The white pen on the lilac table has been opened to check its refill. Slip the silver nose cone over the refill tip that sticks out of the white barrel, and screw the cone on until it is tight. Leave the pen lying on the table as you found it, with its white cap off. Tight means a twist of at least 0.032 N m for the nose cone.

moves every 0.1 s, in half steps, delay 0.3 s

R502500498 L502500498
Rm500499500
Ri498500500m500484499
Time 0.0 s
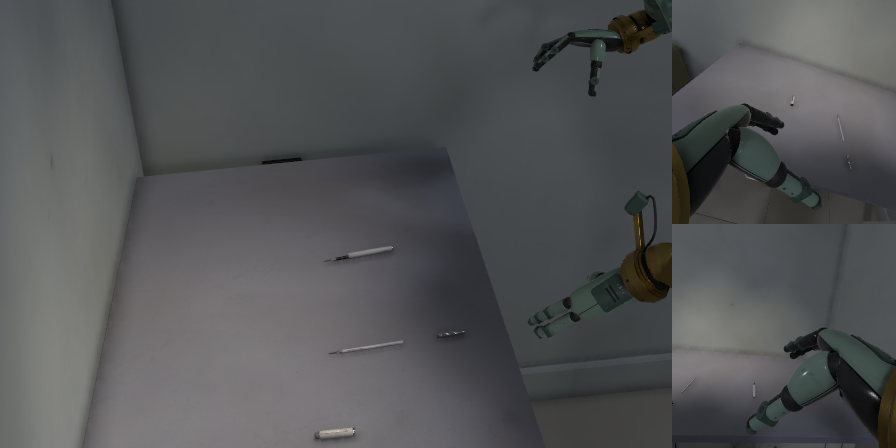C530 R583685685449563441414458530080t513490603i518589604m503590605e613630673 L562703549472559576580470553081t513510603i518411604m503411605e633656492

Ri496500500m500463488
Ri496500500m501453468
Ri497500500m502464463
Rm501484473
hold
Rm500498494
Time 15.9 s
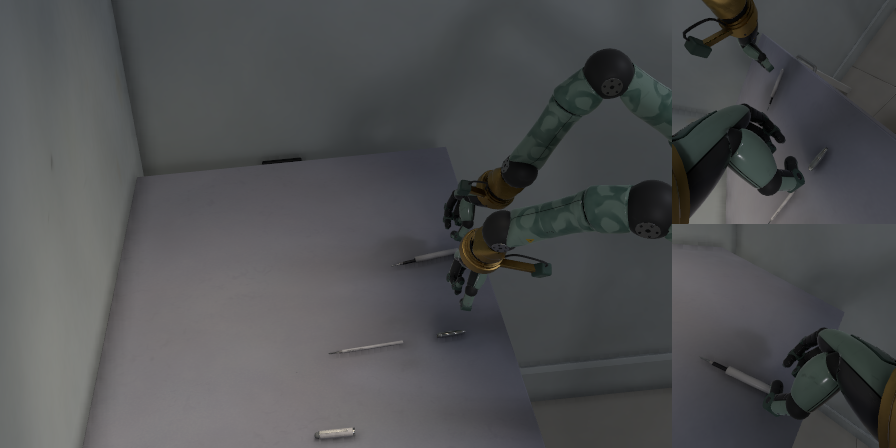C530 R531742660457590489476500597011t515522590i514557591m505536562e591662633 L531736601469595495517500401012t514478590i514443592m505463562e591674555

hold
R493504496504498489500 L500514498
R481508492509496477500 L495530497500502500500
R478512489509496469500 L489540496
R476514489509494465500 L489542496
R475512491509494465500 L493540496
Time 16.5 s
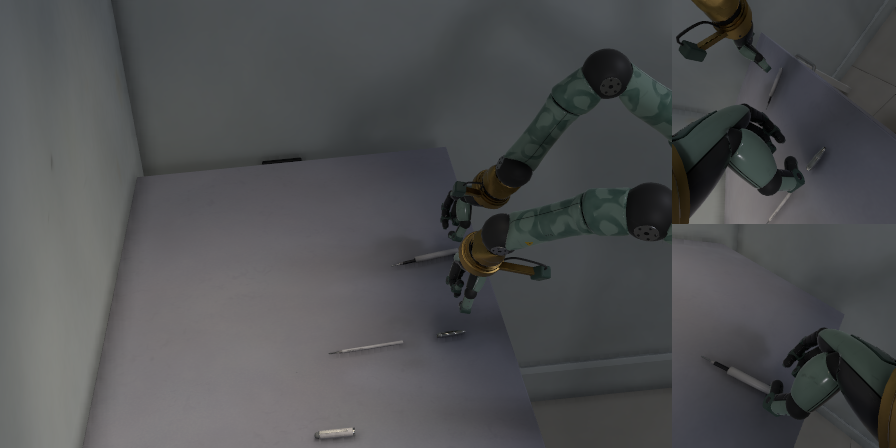C530 R530742660463592491475499597011t515522590i514557591m505536562e591662634 L531739601469595495517500401012t514478590i514443592m505463562e590675555

R477512491509496469500 L495534497502502500500
R484522490507496475500 L497528495
R489530492506496481500 L499522496
R497530495 L500516498
R502526498 L500512498
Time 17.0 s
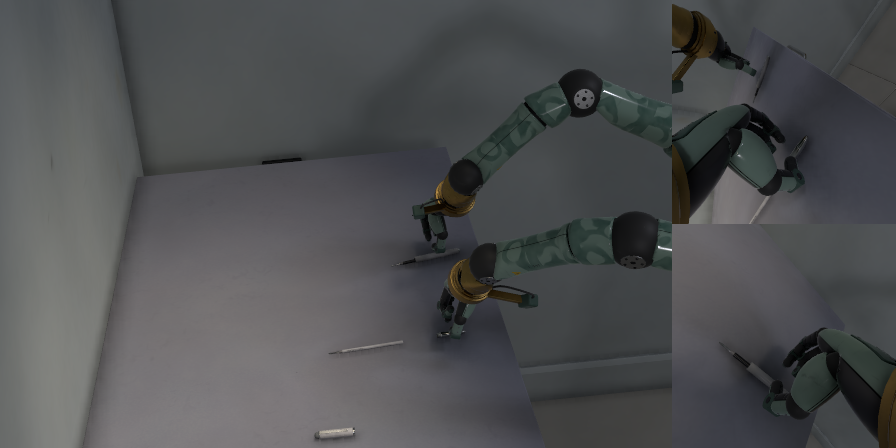C530 R523747658493600498472500596011t515522590i514557591m505536562e583673642 L527749601470595496515500401012t514478590i514443592m505463562e587686556

R504514499
hold
hold
Rt500504500i500497501
Ri500496501
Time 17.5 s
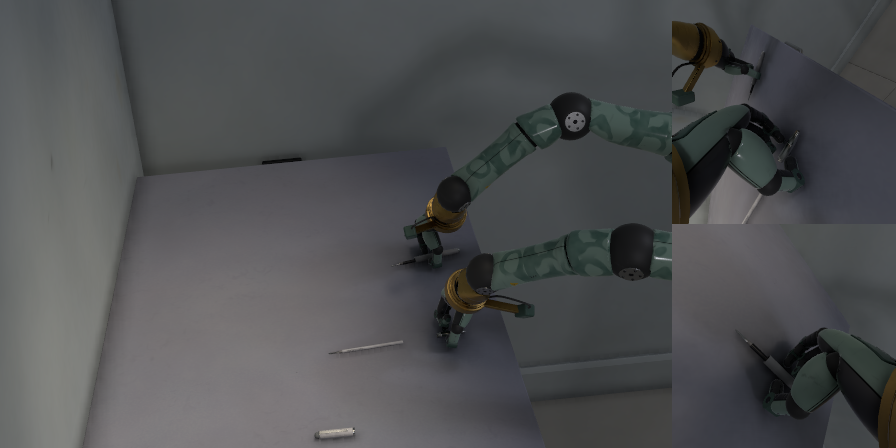C530 R522753657499600500471499596011t515522590i515556591m505536562e579682641 L526753601469595496515501401012t514478590i514443591m505463562e586691557

R504504499t500504500
Rt500503500i500496501 Li499500501
Ri500496501 Lt500501500
Ri500496501 Lt501501501
Rt500502500i500496501
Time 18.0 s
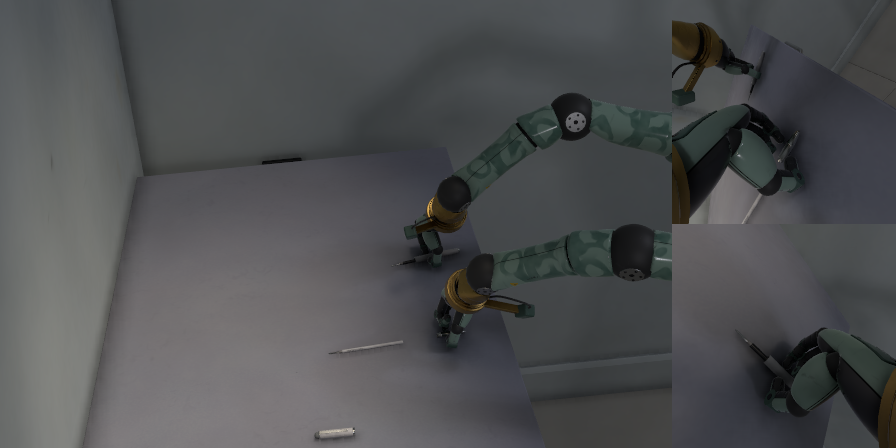C530 R522753657499600500471499596006t515526590i515553591m505536562e579682641 L526753601469595496515501401012t514478590i514443591m505463562e586691557

Ri500496501 Li499499501
Rt500499500i500501500
Rt501504498i501496498m500500499 Li499499501
Rt501510495i502491495m500500498
Rt502514492i503487492m500500497 L505504497t500501500
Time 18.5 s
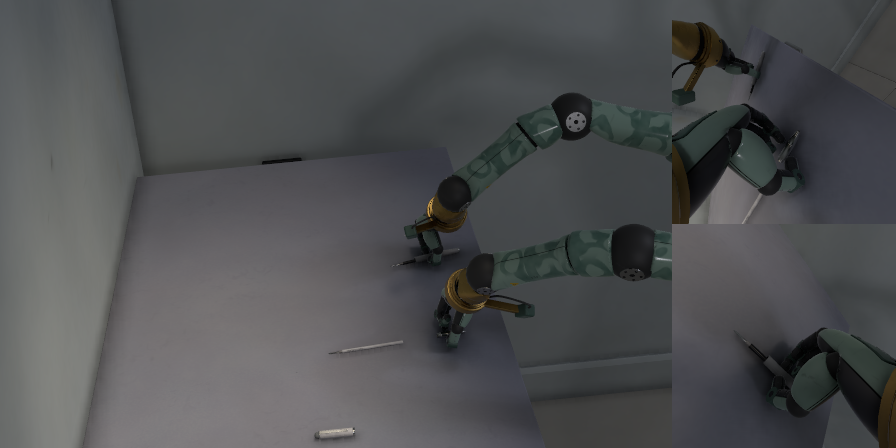C530 R522753657499600500471499596001t515528590i515548591m505536562e579682641 L526752601469595496515501401012t514478591i514444591m505463562e586691557

Ri502488493m500500497
Rt502514493i502487493m500500497
Rt501513494m500500497
R502502498
Rm500500497
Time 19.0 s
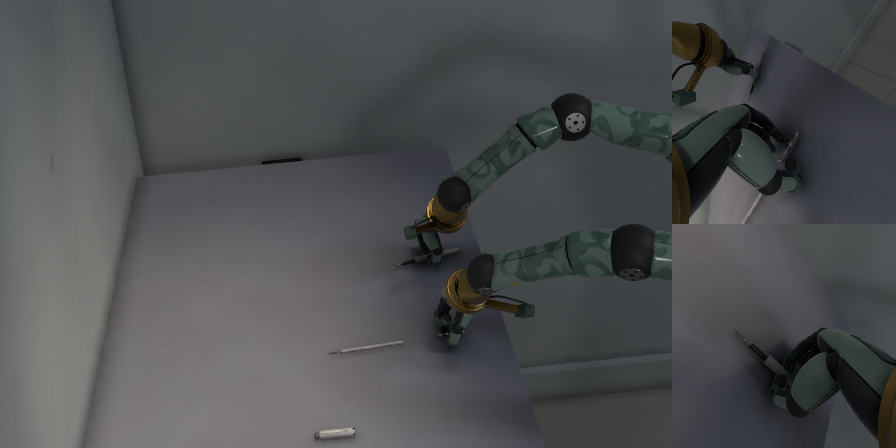C530 R522753657499600500471499596000t515530588i516547590m506536559e579682641 L526752601469595496515501401012t514478590i514443591m505463562e586691557

Lt500496500i500504501
Lt500495500
Rt502513494m500501498 Li500505500
Li501505500
Li500505500
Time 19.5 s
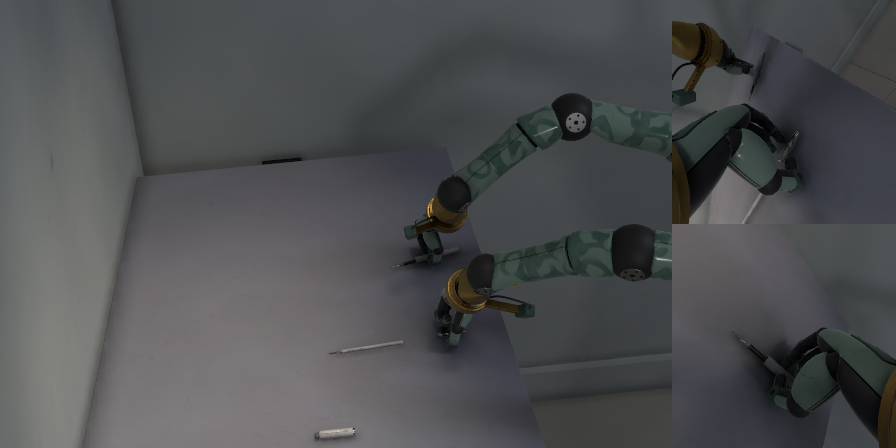C530 R522753657499600500471499596000t515530589i516547590m506536555e579682641 L526752601469595496515501401011t514477591i514444592m505463562e586691557

Lt500499500i500505500
Lt500498500i500504500
Lt500498500i500504501
Lt500497500i500504501
Lt500496500i500502501
